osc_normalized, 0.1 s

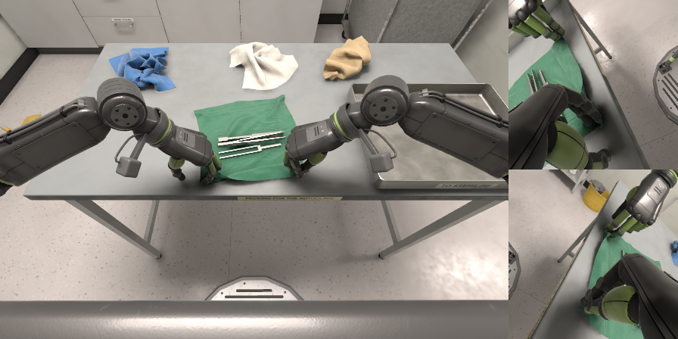R 378 -103 856, 1 0 -100, 1 100 0, 0, tips 14 43 125, 22 48 125, 6 50 127, -10 43 56, -22 42 51. L 375 135 840, -1 17 -99, -9 98 17, 40, tips 15 -19 124, 23 -74 126, 6 -74 126, -10 -41 66, -21 -39 59. Base. Head 0 58. Camera 91 0 1325, 53 0 -85, 0 -100 0

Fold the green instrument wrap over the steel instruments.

[0.000, 0.000, 0.000, 0.000, 0.000, 0.000, 1.00, 0.000, 0.000, 0.000, 0.000, 0.000, 0.000, 0.000, 0.000, 0.000, 0.000, 0.000, 0.000, 0.000, 0.000, 0.000, -0.035, 0.002, 0.000, 0.000, 0.000, 0.000, 0.16, 0.000, 0.000, 0.000, 0.000, 0.000, 0.000, 0.000, 0.000, 0.000, 0.000, 0.000, 0.000, 0.000, 0.000, 0.000, 0.000, 0.000, 0.000, 0.000, 0.000]
